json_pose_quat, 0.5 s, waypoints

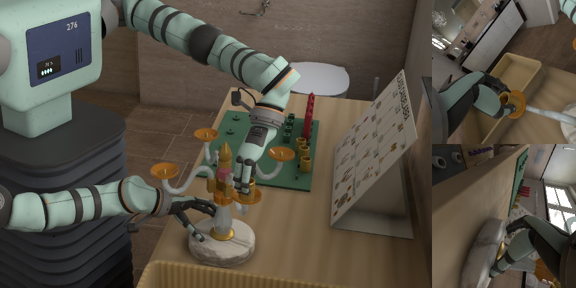R 468 34 36, 80 14 -59, -11 99 8, 79, tips 2 -5 103, 13 88 104, 3 85 105. L 605 -44 245, -2 1 -100, -20 98 2, 21, tips 12 -21 104, 20 -55 106, 4 -56 105. Base. Camera 1036 -834 818, -47 74 -48, 84 55 2
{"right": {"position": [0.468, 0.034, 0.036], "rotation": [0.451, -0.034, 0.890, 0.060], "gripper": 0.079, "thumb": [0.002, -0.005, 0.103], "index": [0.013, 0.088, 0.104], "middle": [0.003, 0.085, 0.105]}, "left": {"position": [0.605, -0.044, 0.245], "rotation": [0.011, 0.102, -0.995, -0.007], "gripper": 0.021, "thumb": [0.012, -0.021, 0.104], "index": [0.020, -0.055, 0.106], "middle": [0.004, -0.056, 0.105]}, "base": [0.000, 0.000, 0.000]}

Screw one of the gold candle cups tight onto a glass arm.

{"right": {"position": [0.470, 0.033, 0.030], "rotation": [0.448, -0.032, 0.892, 0.054], "gripper": 0.078, "thumb": [0.013, -0.006, 0.105], "index": [0.018, 0.085, 0.105], "middle": [0.003, 0.084, 0.105]}, "left": {"position": [0.607, -0.043, 0.244], "rotation": [0.012, 0.103, -0.995, -0.008], "gripper": 0.029, "thumb": [0.013, -0.017, 0.105], "index": [0.021, -0.058, 0.106], "middle": [0.004, -0.059, 0.106]}}
